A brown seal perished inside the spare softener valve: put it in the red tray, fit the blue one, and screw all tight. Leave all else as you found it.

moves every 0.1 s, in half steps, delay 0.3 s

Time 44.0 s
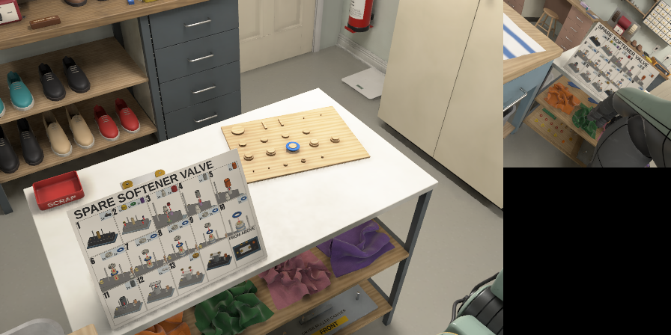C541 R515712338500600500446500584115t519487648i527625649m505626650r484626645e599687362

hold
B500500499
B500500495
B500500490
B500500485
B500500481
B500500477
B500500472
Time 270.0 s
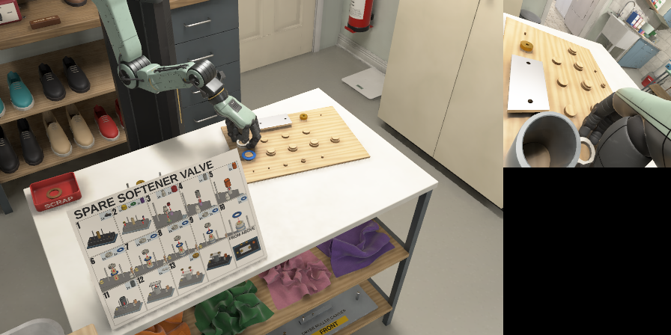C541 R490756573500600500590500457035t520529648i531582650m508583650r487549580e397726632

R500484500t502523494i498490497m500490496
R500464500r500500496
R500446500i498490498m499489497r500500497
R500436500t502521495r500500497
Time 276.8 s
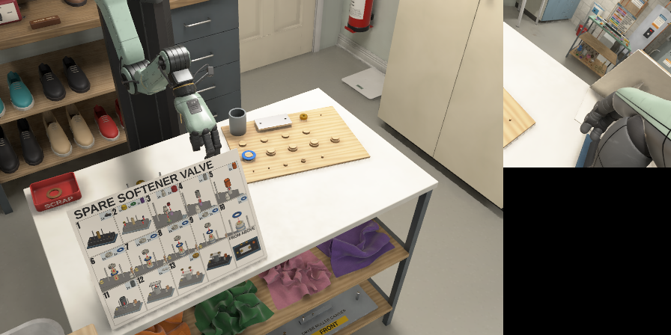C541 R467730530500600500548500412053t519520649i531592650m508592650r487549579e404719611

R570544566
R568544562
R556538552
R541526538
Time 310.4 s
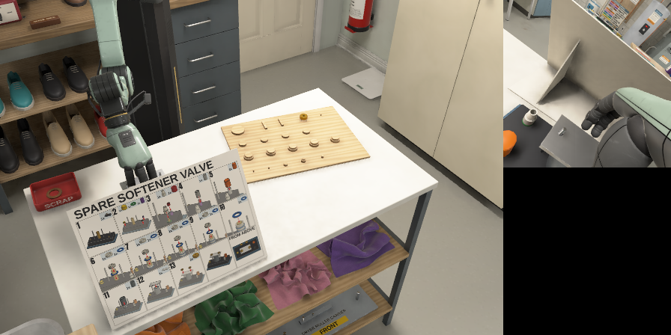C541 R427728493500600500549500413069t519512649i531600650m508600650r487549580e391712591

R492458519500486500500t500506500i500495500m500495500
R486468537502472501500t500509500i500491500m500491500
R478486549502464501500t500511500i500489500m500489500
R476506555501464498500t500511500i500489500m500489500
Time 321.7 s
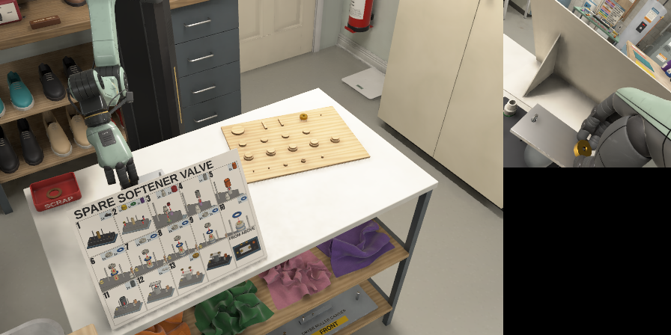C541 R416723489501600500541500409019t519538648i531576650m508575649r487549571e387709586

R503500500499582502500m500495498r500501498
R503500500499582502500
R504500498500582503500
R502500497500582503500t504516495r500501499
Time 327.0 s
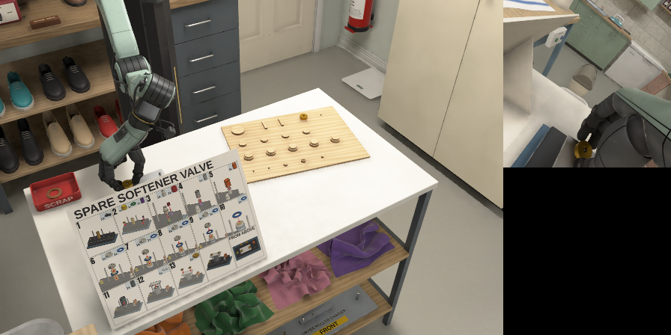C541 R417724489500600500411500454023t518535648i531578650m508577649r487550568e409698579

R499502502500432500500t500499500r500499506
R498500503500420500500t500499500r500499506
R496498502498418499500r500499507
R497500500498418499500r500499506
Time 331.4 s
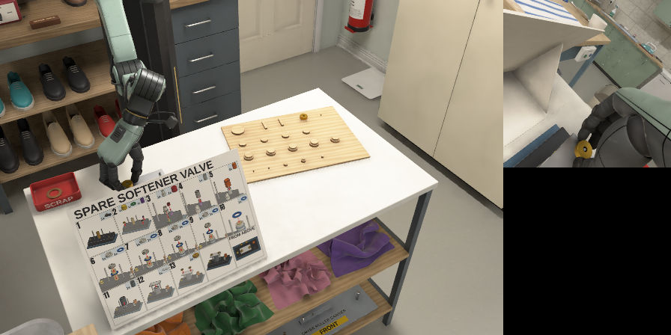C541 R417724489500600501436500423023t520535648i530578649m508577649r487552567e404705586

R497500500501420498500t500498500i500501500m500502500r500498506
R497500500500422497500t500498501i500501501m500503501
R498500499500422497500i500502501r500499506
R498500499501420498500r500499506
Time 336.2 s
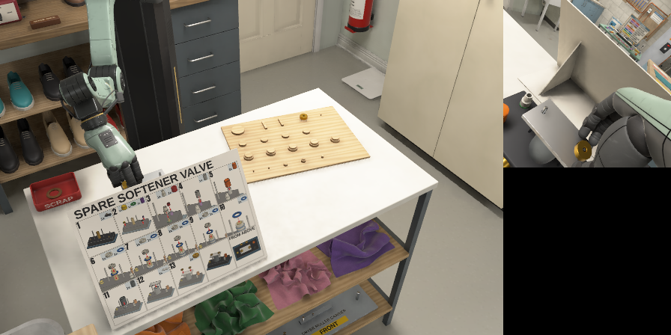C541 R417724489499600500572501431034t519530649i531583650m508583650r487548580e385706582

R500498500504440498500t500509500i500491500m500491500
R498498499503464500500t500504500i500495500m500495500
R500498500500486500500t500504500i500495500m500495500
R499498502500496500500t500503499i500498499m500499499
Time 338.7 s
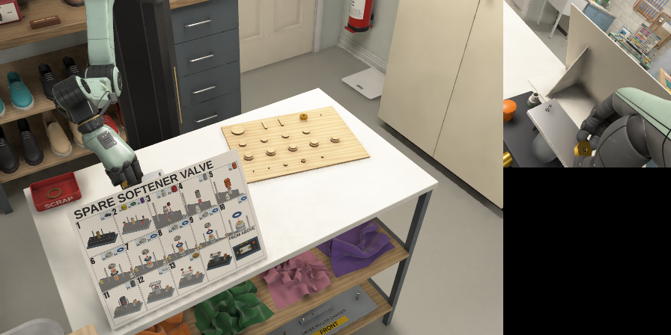C541 R417724489500600501568501427018t519537648i531575649m508575649r486552567e385706583

R502498501500580503500
R502498501500580503500
R503498500500582503500
R503498500500582503500
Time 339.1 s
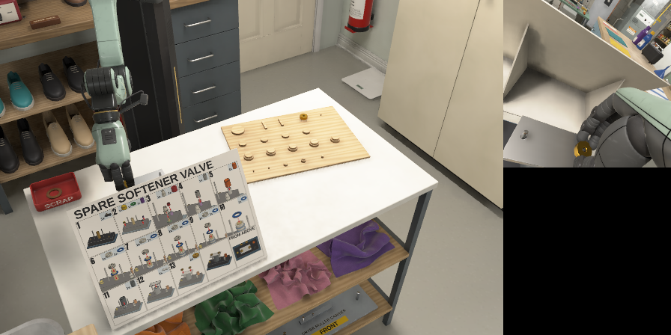C541 R417724489501600500512500401018t519537648i531575650m508575650r486552567e391711590

R501498498500580503500
R500498500500582503500
R500498500503580502500t503514496i499493497m500493497
R500498500503556502500t501505499i500497499m500497499
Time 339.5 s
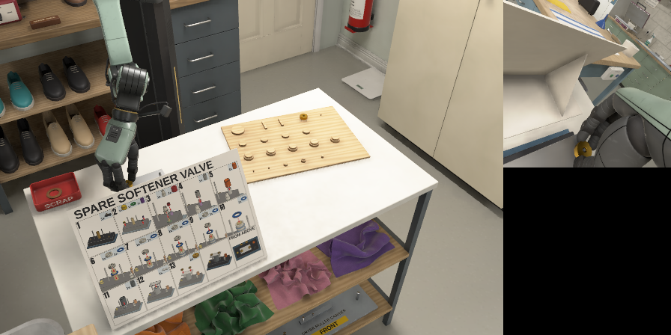C541 R417724489501600500451500413018t519537648i531575650m508575650r486552567e401708588

Rt499500500i500501500m500501500
R502498501500476500500t500499500
R502498501500436500500i499501500m500501500
R499500502500420500500t500499500i500501500m500501500
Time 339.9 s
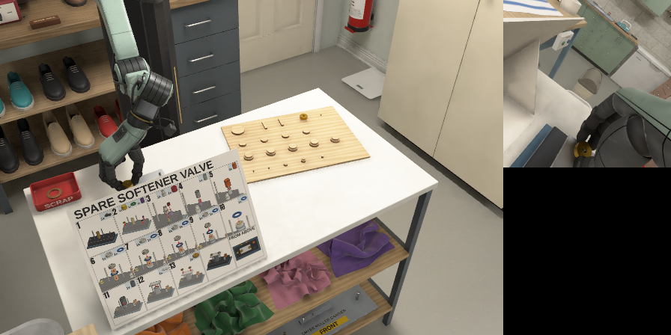C541 R417724489500600500413500451019t519536648i531574650m508574650r486552567e408699580

R499500502500418500500t500498500i500502500m500503500
R500500500500418500500t500494500i500507500m500507500r500499503
R498502499500418500500m500507500r500499506
R497502500500420497500t501497500i500504500m500504500r500499506
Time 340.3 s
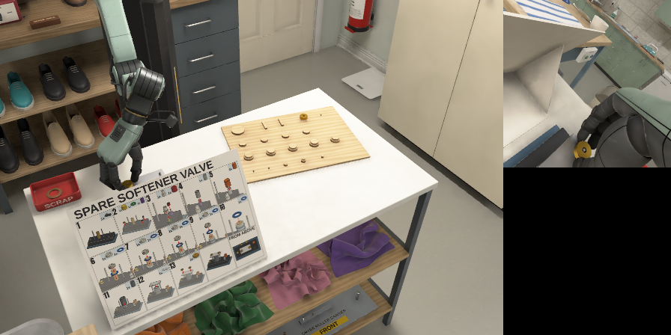C541 R417723489500600500437500422023t519534649i531577650m508577650r486552567e404705586

R496500502500422497500r500499506
R497500500501422498500r501499505
R500500500501422498500m500499500r501498505
R500500500500422497500r501498504
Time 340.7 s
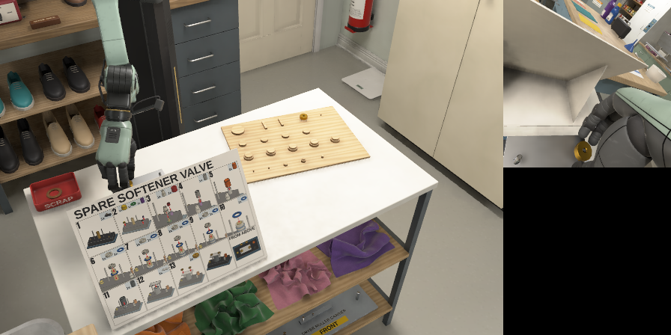C541 R417723489499600500495500400035t519529649i531583650m508584650r486551572e394710590

R497502500502422497500
R497500500502420497500
R498500499501418498500
R498500499501418498500i500498500m500499500
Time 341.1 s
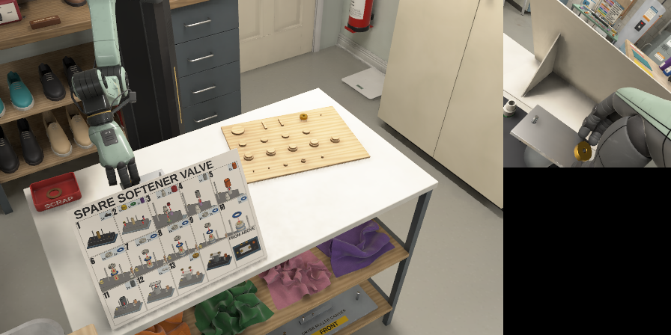C541 R417723489499600499553500415034t519530649i531583650m508583650r487549579e387709586

R498500499503424500500t500504500i500495500m500495500
R498498499503432500500t500507500i500494500m500492500
R500498500501452498500t500510500i500494500m500494500
R500498500501474498500t500504500i500494500m500494500
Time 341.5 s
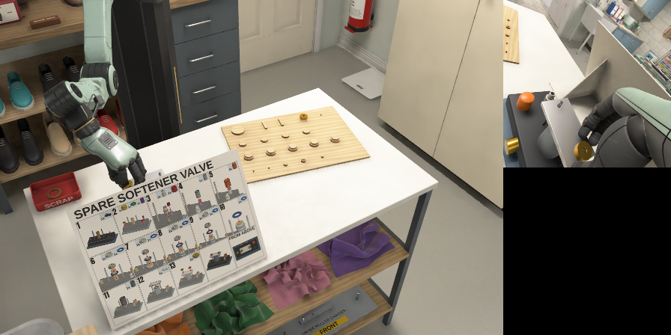C541 R417724489499600499593500462034t519530649i531583650m508583650r487548580e383700575

R499500502503510500500t500500499i500498499m500498499
R499500502502548501500t500506498i499496499m500495498r500500498
R499500502500570500500t501514496i499494498m499493497r500500496
R500500503500580500500t502517495i499492497m499491496
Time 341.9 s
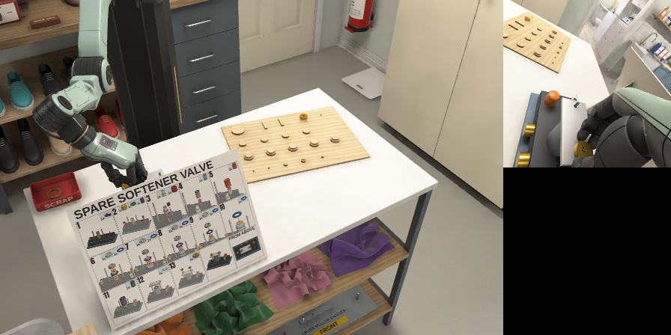C541 R417723488500600500600500499022t520536649i531576651m508576651r487548580e382690566

R500500503500584500500r500500496
R502500501499584502500t502516495i498491497m500490496r500500497
R502498501499580502500r500500497
R502498501499580502500i498491498r500500497
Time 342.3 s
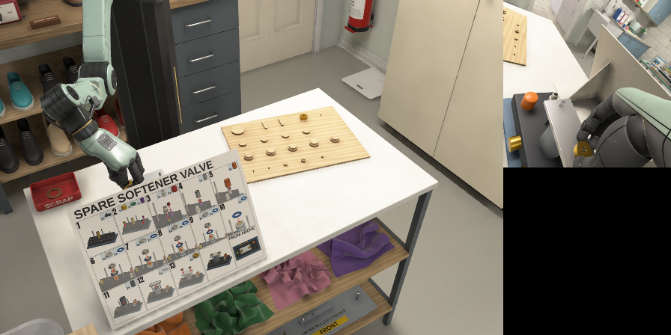C541 R417723488500600501589500454019t519537648i531575650m508575650r487548576e383701576

R502498501499582502500r500501497
R502500501499582502500
R502500501499580502500r500501497
R502498501500580503500
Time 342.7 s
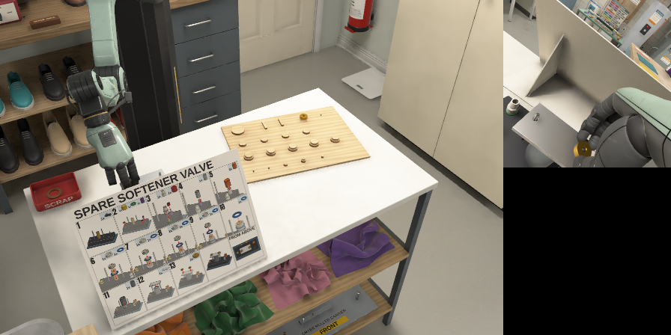C541 R417724489500600501544500410019t519537648i531575650m508575650r487548573e388709587

R503500500500580503500
R503500500500582503500r499502499
R503498500502582501500
R501500498502582501500
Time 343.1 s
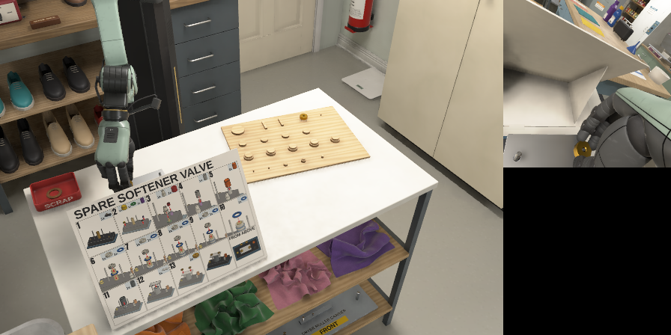C541 R417723489501600500483500402019t519537648i531575650m508575650r487549569e396710590

R501500498502582501500t502514496i499493498m500493497r500501499
R503498500500558503500t501506499i500497499m500497499r500500499
R503498500502526504500t500501500i500501500m500501500r500499500
R500498500502480501500t500499500
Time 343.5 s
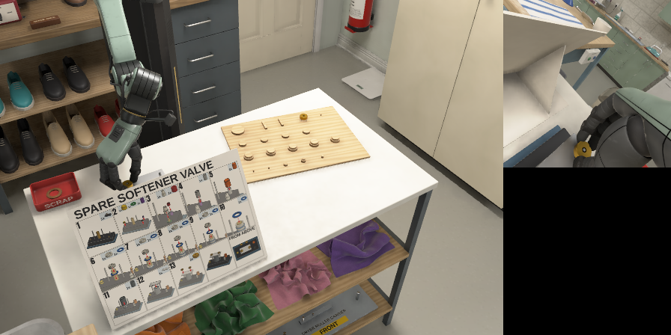C541 R417724489501600499428501431019t519536648i531574650m508574650r486551568e405704584

R500500500503440500500i500501500m500501500
R499500502503422500500t501499500i500501500m500501500
R499500502500418500500t500498500i500503500m500502500
R499500502498418499500t500494500i499507500m500507500r500499503
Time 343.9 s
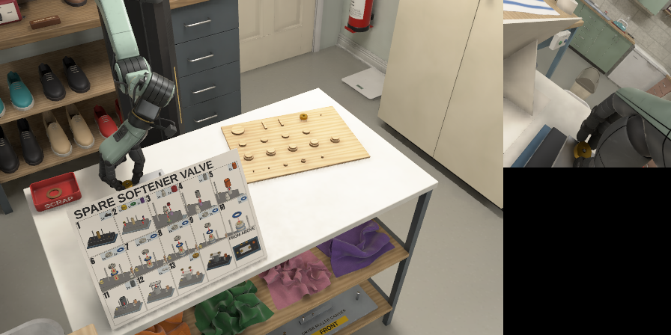C541 R417723488500600500416500446022t519535648i531576650m508576650r486551568e408700581

R499500502498418499500m500507500r500499506
R500500500500420497500t500497500i500504500m500505500r500499506
R497502500501422498500m500501500r500499507
R497502500501422498500r500499506
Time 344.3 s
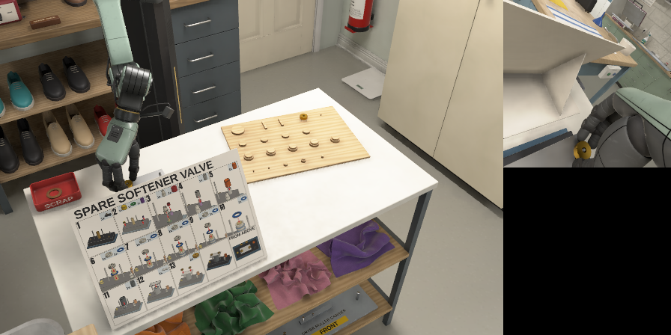C541 R417723489499600500463500407027t519533648i531579650m508578650r486550568e399708589

R498500499500420497500
R498500499501420498500r500500503
R497500500501420498500
R498500499502420497500
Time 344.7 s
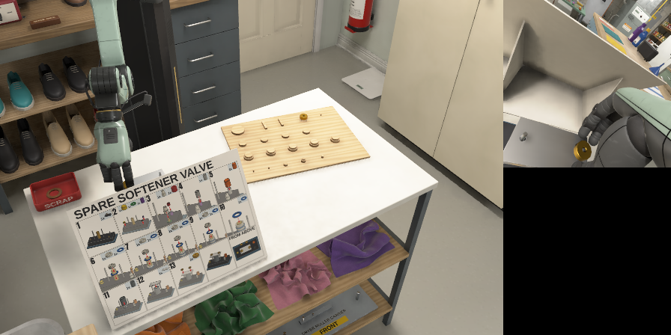C541 R417723489499600500523500403035t519529648i531583650m508583650r486549577e391710589

R498500499502420497500
R498500499501420498500
R498500499501422498500t500503500i500496500m500496500
R500498500501430498500t500506500i500492500m500493500
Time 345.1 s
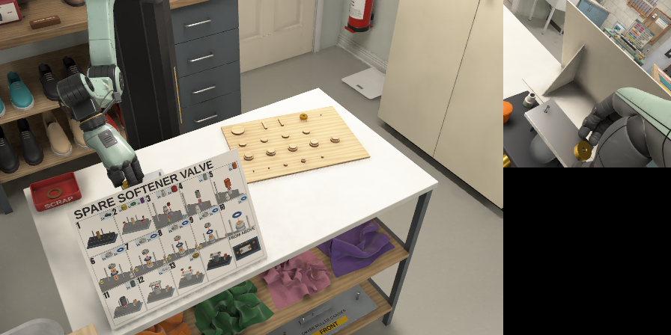C541 R417723489499600500575500434034t519530648i531583650m508583650r486549580e384705581

R500498500503448500500t500509500m500490500
R500498500503472500500t500509501i500494500m500494500
R499498502500506500500t500499500i500498499m500498499
R499500502500544500500t501505498i499496499m500498498r500500499
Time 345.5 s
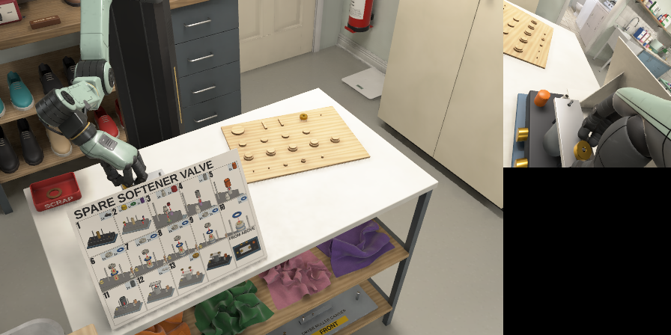C541 R417724488500600499599500487029t519532648i531580650m508580650r486549580e382694569

R499500502500570500500t501511496i499493498m500494497r500500496
R499500502500580500500t502517495i498491498m500491497
R502500501500582500500r500500496
R502500501500582500500t502516495i498490497m500490496r500500497
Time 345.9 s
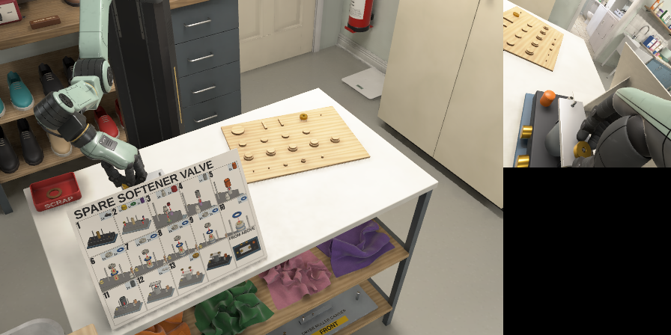C541 R417723488500600500599500484022t519535649i531576650m508576650r486549580e382694569

R500500503499582502500r500500497
R502500501499580502500r500501497
R502500501499580502500m499491497r500501497
R502500501500580503500
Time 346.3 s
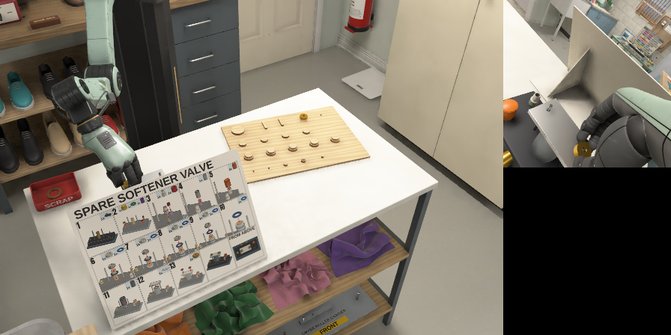C541 R417724489500600501570500429019t519536648i531575650m508575650r486549575e385706582

R502500501502580501500r500501497
R502500501500580503500
R502500501500580503500
R502500501500582503500r500501498
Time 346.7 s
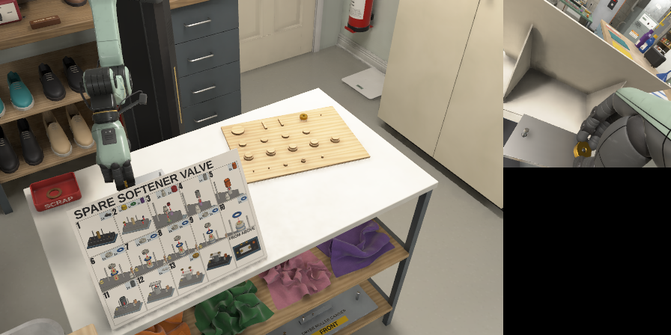C541 R417724489501600500515500401019t519536648i531574650m508574650r486550571e391711590

R503500500502582501500
R503500500502582501500
R503500500503582502500t502515496i499492497m500493497
R503498500503560502500t501507499i499496499m500497499
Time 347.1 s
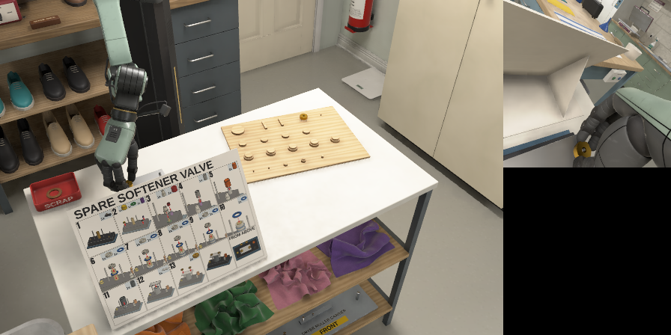C541 R417724489501600499454500411019t519536648i531574650m508574650r486551569e400708589

R500498500502530501500t501500500i500501500m500501500
R500498500502510501500t501500500
Rt501500500i500501500m500501500
R502500501t500500499i500501500m500501500
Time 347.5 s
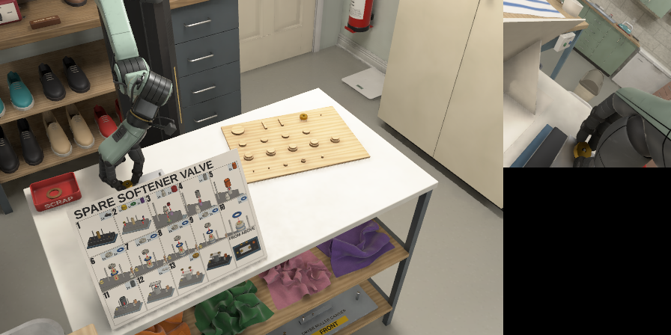C541 R417724488501600499414500450019t519536648i531574650m507574650r486551568e408699581

Rt500499500i500502500m500502500
Rt500494500i499507500m500507500r500499502
Ri499508499m500508499r500499506
Rt500496500i500505499m501506499r500499506
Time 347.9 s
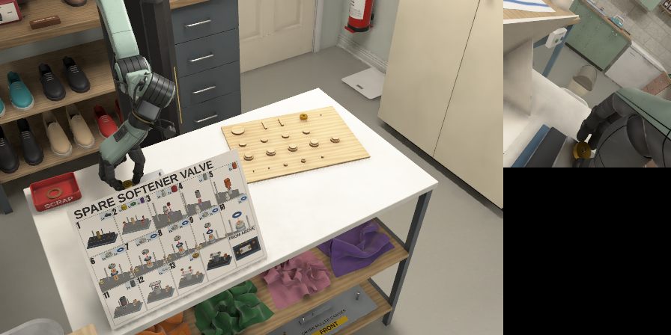C541 R417723489500600500411500454023t519534648i531577650m507576650r486551568e409698580

R500502500t501500500i500501500m501501500r500499507
Rr500499506
Rr500499505
hold
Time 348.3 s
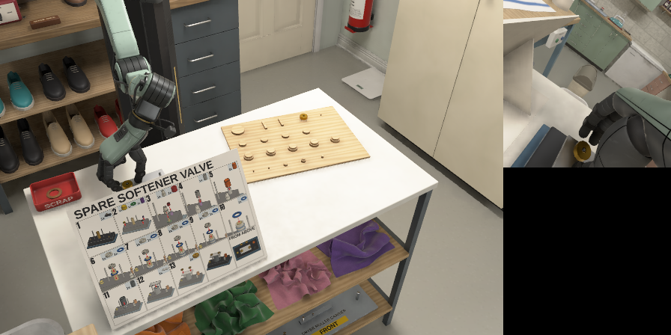C541 R417723489500600500411500453036t519529648i531584649m508584649r486550573e409698579

Rr500499502
R500500500500490500500
R500500500500458500500
R499500502500430500500
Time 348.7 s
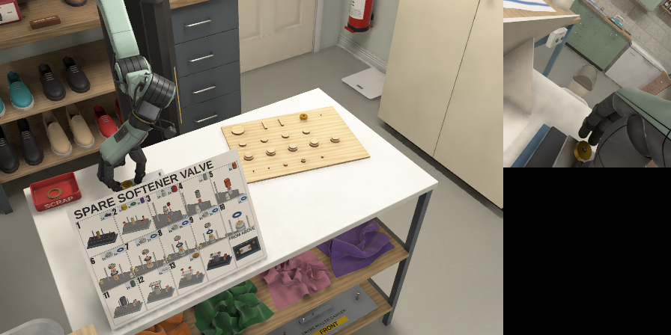C541 R417724489500600500411500453034t520530648i531583650m508583650r486549579e409698580

R496500502500420500500
R496500502498418499500
R497500500498418499500
R498500499500420500500
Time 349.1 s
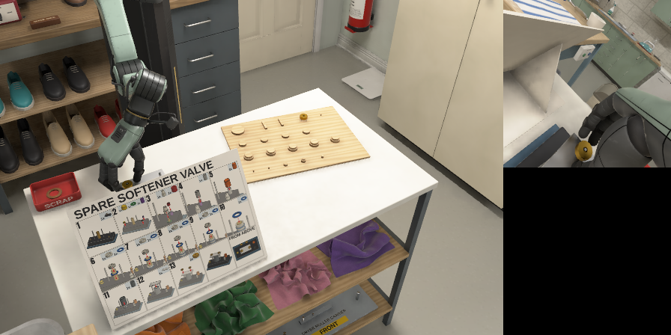C541 R417724489500600501435500424034t520530648i531583650m508583650r486548580e405703584

R498500499501420498500
R497498500500420497500
R497498500500420497500
R497500500500422497500
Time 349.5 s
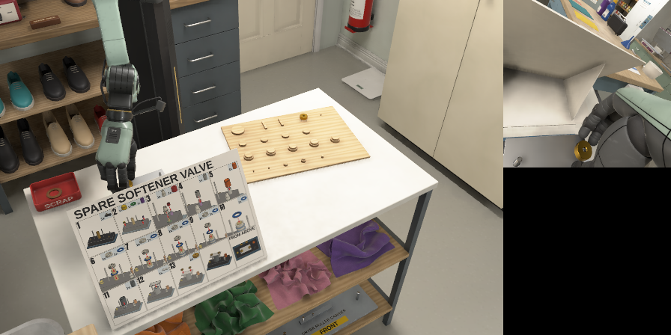C541 R417724489499600501492500400034t520530648i531583650m508583650r486548580e396710590

R498500499500422497500
R498498499501420498500
R498498499501420498500
R498498499501420498500
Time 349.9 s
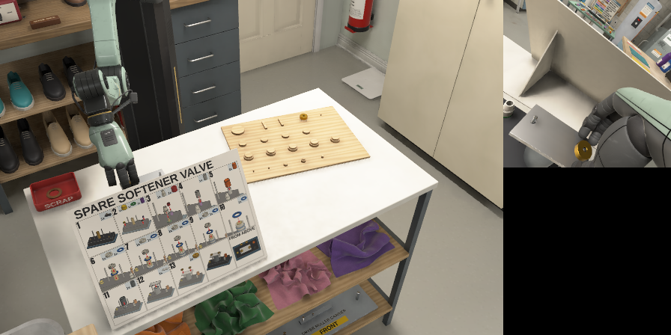C541 R417724489499600500550500414034t520530648i531583650m508583650r486548580e388709587

R498498499501418498500i500499500m500498500
R498498499501424498500t500504500i500495500m500495500
R498498499502436497500t500507500i500492500m500492500
R500498500501458498500t500510500i500495500m500495500
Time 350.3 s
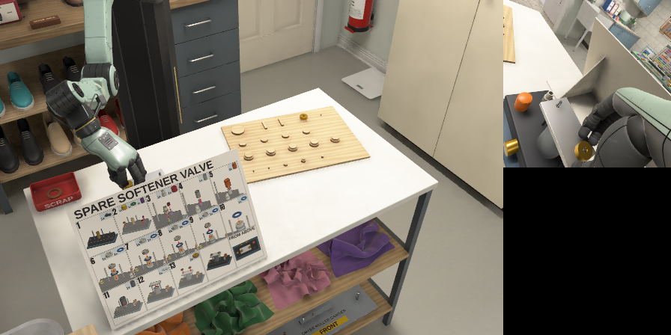C541 R417724489499600499591501459034t520530648i531583650m508583650r486548580e383702577

R500498500t500503500i500495500m500495500
R500500500502522501500i500498499m500498499
R500500500500556500500t500507498i499495499m499495498r500501498
R499500502500574500500t501514496i499493498m499492497r500500496
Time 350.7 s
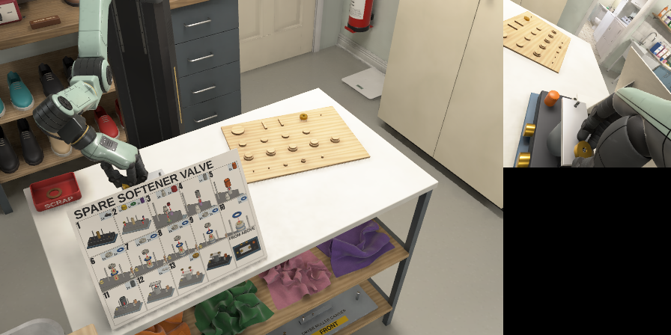C541 R417724488500600500600500498022t520535649i531577650m509577650r486548580e382691567

R499500502500580500500t502517495i499492498m499492497
R502500501500580500500t502517495i499490497m500491497r500500496
R502500501500580500500r500500497
R502500501499580502500r500500497
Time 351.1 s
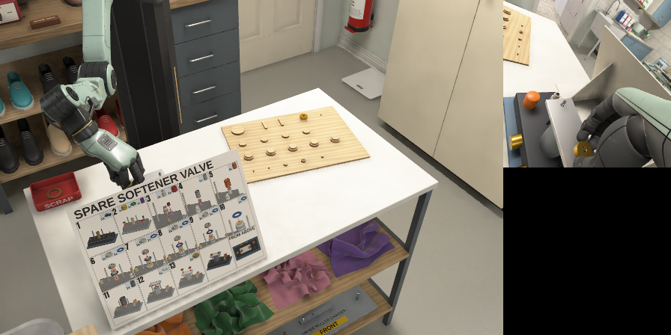C541 R417724488500600501586500450019t519537648i531575650m508575650r486548577e383702577

R502500501499580502500t503516495r500501497
R502500501499578502500r500501497
R502500501499578502500
R502500501500578503500r500501497
